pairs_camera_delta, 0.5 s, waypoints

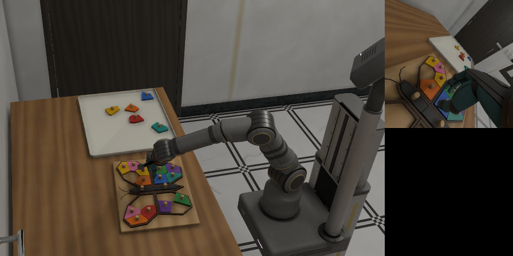R -143 158 1772, -7 79 61, -28 -60 75, 27, tips 13 20 104, 20 59 106, 5 59 105. Base. Camera 2053, 6 -81 -59

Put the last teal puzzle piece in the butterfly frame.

position x=+5 y=-133 z=+186 rotation rx=+1.1 ry=-24.2 rz=-17.7 grip=-1 thumb thumb_x=+0 thumb_y=+0 thumb_z=+0 index index_x=+0 index_y=+0 index_z=-1 middle middle_x=+0 middle_y=+1 middle_z=+0 | base forward=+0 left=+0 turn_left=+0.0
